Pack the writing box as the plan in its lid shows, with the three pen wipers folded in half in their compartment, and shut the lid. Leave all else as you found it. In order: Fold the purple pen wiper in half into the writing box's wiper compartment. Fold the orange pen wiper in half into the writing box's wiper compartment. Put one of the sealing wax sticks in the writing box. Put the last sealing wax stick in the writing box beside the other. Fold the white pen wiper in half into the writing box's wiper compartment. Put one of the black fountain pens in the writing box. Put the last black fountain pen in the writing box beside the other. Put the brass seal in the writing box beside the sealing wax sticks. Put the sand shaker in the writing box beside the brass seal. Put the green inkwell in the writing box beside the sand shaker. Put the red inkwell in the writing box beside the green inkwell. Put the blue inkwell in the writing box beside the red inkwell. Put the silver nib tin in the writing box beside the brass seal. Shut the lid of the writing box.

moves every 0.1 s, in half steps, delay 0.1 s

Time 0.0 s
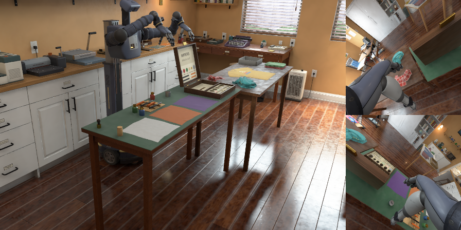C522 R489588838500600500589500454096t515488623i521606624m504606625r487607622l472604602e410571800 L529594943500600500411500546096t515512623i521394624m504394625r487393622l472396602e499585999

hold
E491498
E467494
E434489
E401483
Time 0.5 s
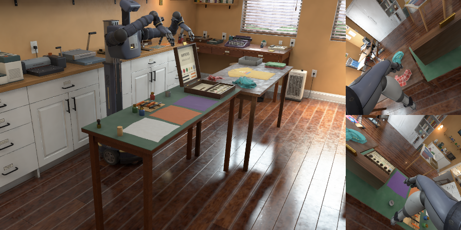C522 R489588838500600500589500454096t515488623i521606624m504606625r487607622l472604602e410571800 L529594943500600500411500546096t515512623i521394624m504394625r487393622l472396602e499585999

E377479
E367477
E373478
E394482
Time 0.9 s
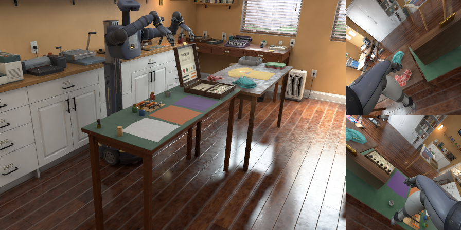C522 R489588838500600500589500454096t515488623i521606624m504606625r487607622l472604602e410571800 L529594943500600500411500546096t515512623i521394624m504394625r487393622l472396602e499585999

E428488
hold
hold
hold
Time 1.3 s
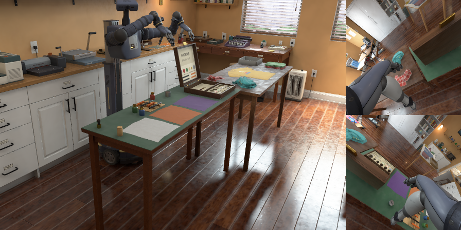C522 R489588838500600500589500454096t515488623i521606624m504606625r487607622l472604602e410571800 L529594943500600500411500546096t515512623i521394624m504394625r487393622l472396602e499585999

hold
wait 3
E490503
E466512
E432525
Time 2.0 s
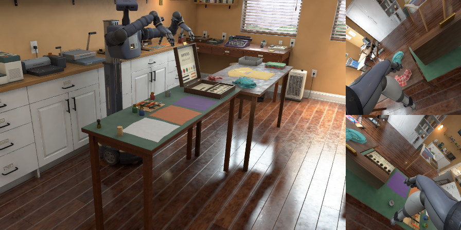C522 R489588838500600500589500454096t515488623i521606624m504606625r487607622l472604602e410571800 L529594943500600500411500546096t515512623i521394624m504394625r487393622l472396602e499585999

E401536
E383543
E383543
E401536
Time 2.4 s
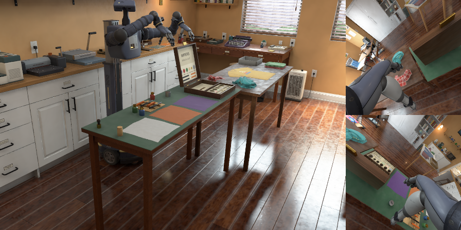C522 R489588838500600500589500454096t515488623i521606624m504606625r487607622l472604602e410571800 L529594943500600500411500546096t515512623i521394624m504394625r487393622l472396602e499585999

E434524
hold
hold
hold
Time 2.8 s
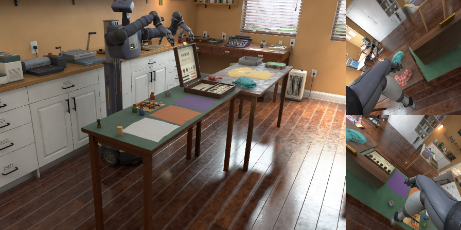C522 R489588838500600500589500454096t515488623i521606624m504606625r487607622l472604602e410571800 L529594943500600500411500546096t515512623i521394624m504394625r487393622l472396602e499585999

hold
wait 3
R500492500e500494500 L500492500e500494500
R500478500e500478500 L500478500e500478500
R500462500e500462500 L500462500e500464500
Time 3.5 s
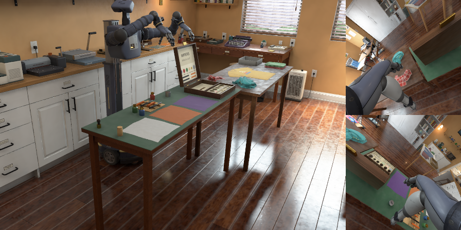C522 R490587838500600500589500454096t515488623i521606624m504606625r487607622l472604602e410569800 L529593943500600500411500546096t515512623i521394624m504394625r487393622l472396602e499584999

R498450501e500454500 L498450501e501454497
R498446501e501452502 L498448501e503454497
R500452500e501456502 L500452500e501456497
R500462500e500462500 L500462500e502462499
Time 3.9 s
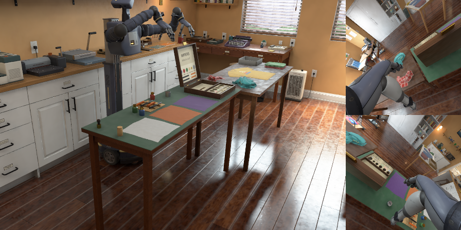C522 R489577838500600500589500454096t515488623i521606624m504606625r487607622l472604602e411559801 L529582943500600500411500546096t515512623i521394624m504394625r487393622l472396602e499574999

R500464500e500462500 L500462500e500462500
R500464500e499462498 L500464500e498462501
R500472500e498468496 L498474501e496464506
hold
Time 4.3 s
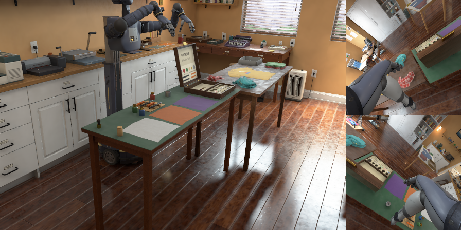C522 R490569838500600500589500454096t515488623i521606624m504606625r487607622l472604602e411551800 L529574943500600500411500546096t515512623i521394624m504394625r487393622l472396602e499566999

hold
L502500499
hold
hold
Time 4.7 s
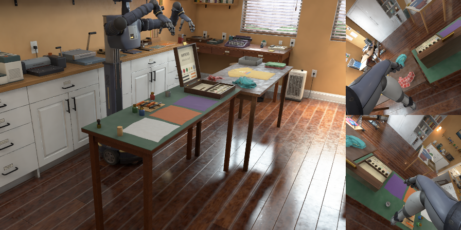C522 R490569838500600500589500454096t515488623i521606624m504606625r487607622l472604602e411551800 L529574943500600500411500546096t515512623i521394624m504394625r487393622l472396602e499565999

E503500
E514500
E535499
E561498
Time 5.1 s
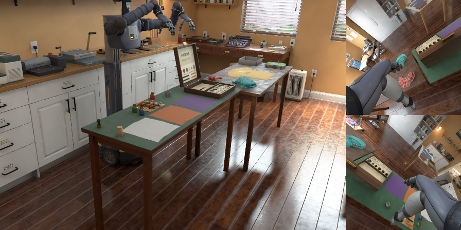C522 R490568838500600500589500454096t515488623i521606624m504606625r487607622l472604602e411551800 L529574943500600500411500546096t515512623i521394624m504394625r487393622l472396602e499565999

E588498
R498500501 E613498
E635497
E653496
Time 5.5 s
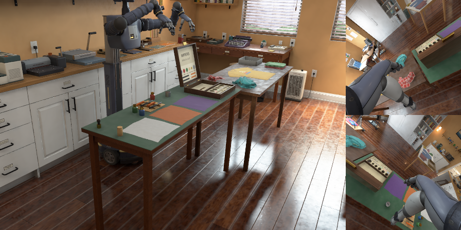C522 R489569838500600500589500454096t515488623i521606624m504606625r487607622l472604602e411551800 L529574943500600500411500546096t515512623i521394624m504394625r487393622l472396602e499565999

E667496
E676496
E679496
E677496
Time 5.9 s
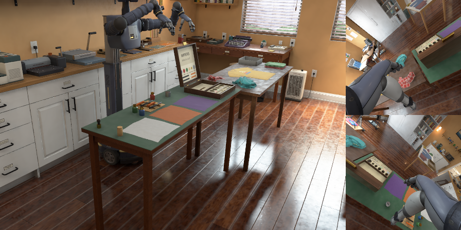C522 R489569838500600500589500454096t515488623i521606624m504606625r487607622l472604602e411551800 L529574943500600500411500546096t515512623i521394624m504394625r487393622l472396602e499565999

E670496
E658496
E642497
E621497
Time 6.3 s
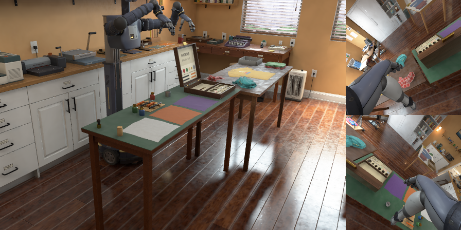C522 R489569838500600500589500454096t515488623i521606624m504606625r487607622l472604602e411551800 L529574943500600500411500546096t515512623i521394624m504394625r487393622l472396602e499565999

E596498
E568499
E540499
hold
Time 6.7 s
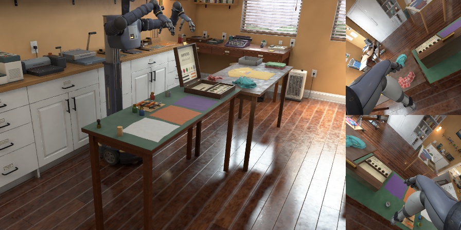C522 R489569838500600500589500454096t515488623i521606624m504606625r487607622l472604602e411551800 L529574943500600500411500546096t515512623i521394624m504394625r487393622l472396602e499565999

hold
hold
hold
hold
hold
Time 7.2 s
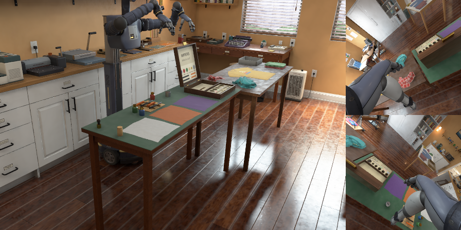C522 R489569838500600500589500454096t515488623i521606624m504606625r487607622l472604602e411551800 L529574943500600500411500546096t515512623i521394624m504394625r487393622l472396602e499565999

hold
B501500497
B502500491
B503500483
B504500476
R499500496 L499500496 B505500470
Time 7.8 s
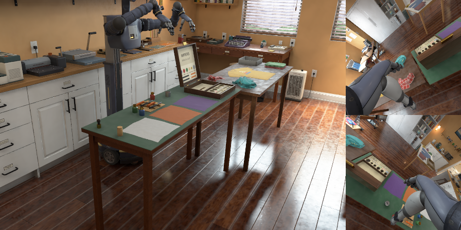C522 R487568834500600500587500451096t515488623i521606624m504606625r487607622l472604602e406551799 L530574938500600500413500549096t515512623i521394624m504394625r487393622l472396602e504565999

B507500464
R499500498 B508500458
B509500452
L500500498 B510499446
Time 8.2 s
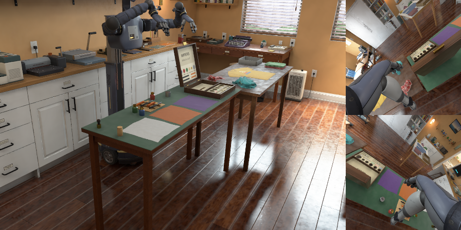C522 R478568822500600500581500441096t515488623i521606624m504606625r487607622l472604602e392551796 L533574921500600500419500558096t515512623i521394624m504394625r487393622l472396602e516565999

B511499441
R498500498 B512499436
L498500498 B513499433
R498500500 B513499428
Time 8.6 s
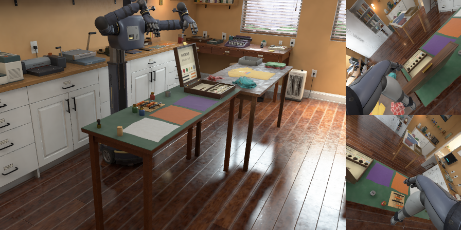C522 R461568806500600500569500428096t515488623i521606624m504606625r487607622l472604602e371551796 L532574893500600500431500572096t515512623i521394624m504394625r487393622l472396602e531565976

R498500500 B514499425
B515499421
L498498498 B515499419
B515499416
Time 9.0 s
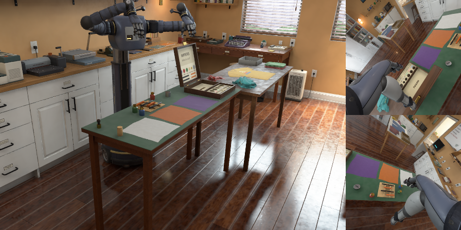C522 R435568790500600500551500414096t515488623i521606624m504606625r487607622l472604602e345551801 L525574859500600500449500586096t515512623i521394624m504394625r487393622l472396602e542565939

B516499415
B517499414
B516498413
B516498413
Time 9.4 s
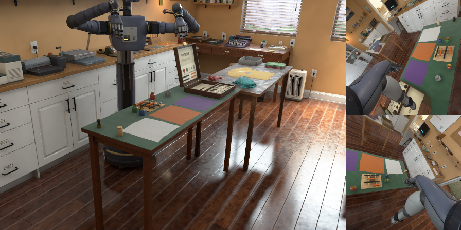C522 R403568780500600500528500404096t515488623i521606624m504606625r487607622l472604602e318551813 L507574824500600500472500596096t515512623i521394624m504394625r487393622l472396602e544565896

B516498415
B516498417
B515498417
B515498419
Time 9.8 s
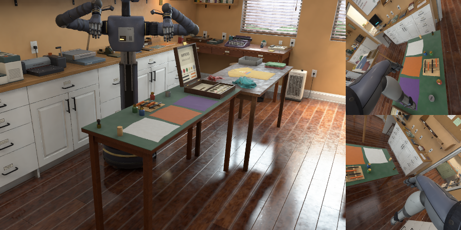C522 R370569778500600500503500400096t515488623i521606624m504606625r487607622l472604602e296551831 L481574794500600500497500600096t515512623i521394624m504394625r487393622l472396602e536565855

B515499423
B514499426
B513499429
B512499432
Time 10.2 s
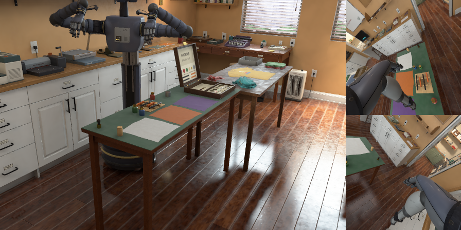C522 R340569783500600500480500402096t515488623i521606624m504606625r487607622l472604602e281551851 L452574773500600500520500598096t515512623i521394624m504394625r487393622l472396602e520565821

B512499437
B511499442
L502500501 B510499448
B508499453
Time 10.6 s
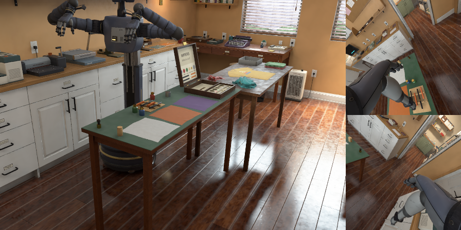C522 R317569792500600500462500407096t515488623i521606624m504606625r487607622l472604602e272551869 L426574762500600500537500593096t515512623i521394624m504394625r487393622l472396602e502565798

B507499459
R502498501 B506499465
B506499471
R502500499 L502500501 B504499478
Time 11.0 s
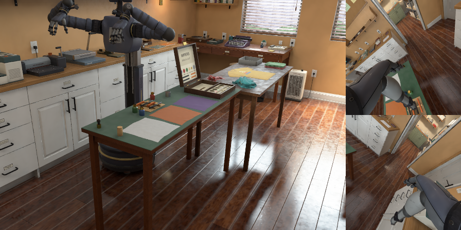C522 R304568800500600500452500412096t515488623i521606624m504606625r487607622l472604602e268551881 L409574758500600500548500588096t515512623i521394624m504394625r487393622l472396602e489565785

B503499485
R504500499 L506500502 B501499492
B501499496
B504499499
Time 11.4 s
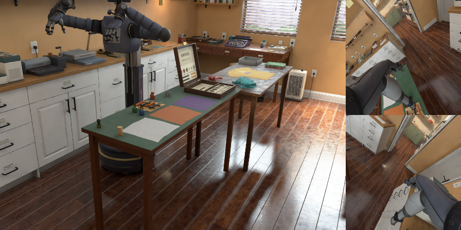C522 R300569803500600500449500414096t515488623i521606624m504606625r487607622l472604602e268551884 L403574757500600500551500586096t515512623i521394624m504394625r487393622l472396602e486566782

B509499500
B515499502
L495502495 B520499503
B525500505
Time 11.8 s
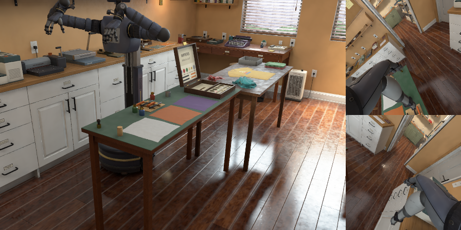C522 R297568800500600500448500415096t515488623i521606624m504606625r487607622l472604602e265551880 L400574753500600500552500585096t515512623i521394624m504394625r487393622l472396602e482566777

B530500506
B535500506
B540500505
B545500506
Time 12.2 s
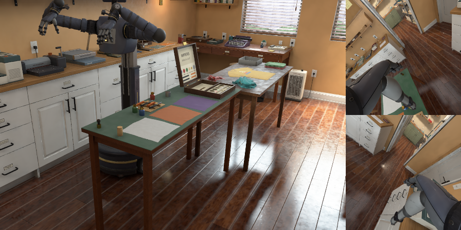C522 R291568789500600500448500415096t515488623i521606624m504606625r487607622l472604602e257551868 L393574742500600500552500585096t515512623i521394624m504394625r487393622l472396602e474566764

B549501506
B552501506
B556501505
B560501503
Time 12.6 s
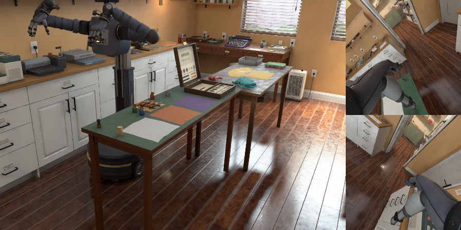C522 R280569770500600500448500415096t515488623i521606624m504606625r487607622l472604602e246551848 L382574723500600500552500586096t515512623i521394624m504394625r487393622l472396602e464566746

R498500500 B563501503
B566501502
B569501502
B571501501
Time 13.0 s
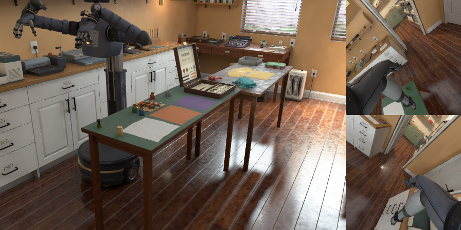C522 R266568746500600500449500414096t515488623i521606624m504606625r487607622l472604602e231551823 L369574700500600500551500586096t515512623i521394624m504394625r487393622l472396602e450566723

B572501500
B574501500
B575501499
B576501499
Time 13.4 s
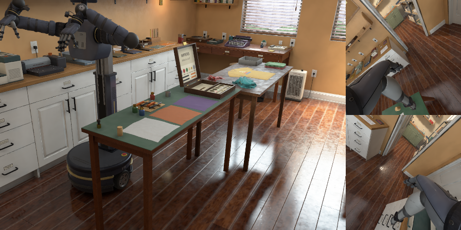C522 R251568719500600500449500414096t515488623i521606624m504606625r487607622l472604602e215551796 L354574673500600500551500586096t515512623i521394624m504394625r487393622l472396602e434565696

B577500498
B577500498
B576500499
B575501501
